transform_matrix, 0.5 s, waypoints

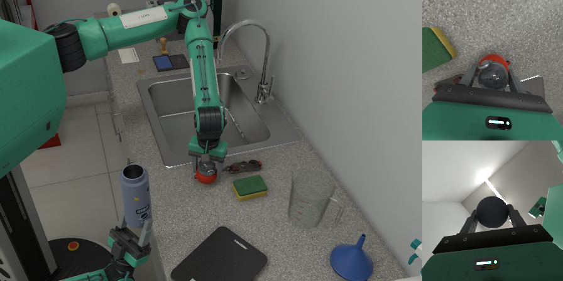R 473 0 1059, 10 40 91, -97 26 -1, 67. L 506 324 945, 0 1 -100, -98 -20 0, 68. Camera 912 -531 1911, -32 68 -66, 89 45 4
right matrix: 0.241 -0.965 0.100 0.473 0.877 0.261 0.404 0.000 -0.416 -0.010 0.909 1.059; gripper: 0.067
left matrix: 0.195 -0.981 -0.002 0.506 -0.981 -0.195 0.011 0.324 -0.011 0.000 -1.000 0.945; gripper: 0.068

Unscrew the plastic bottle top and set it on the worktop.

right matrix: 0.241 -0.965 0.100 0.473 0.878 0.261 0.402 0.000 -0.414 -0.009 0.910 1.060; gripper: 0.057
left matrix: 0.187 -0.982 0.005 0.506 -0.982 -0.187 0.008 0.324 -0.007 -0.007 -1.000 0.931; gripper: 0.084
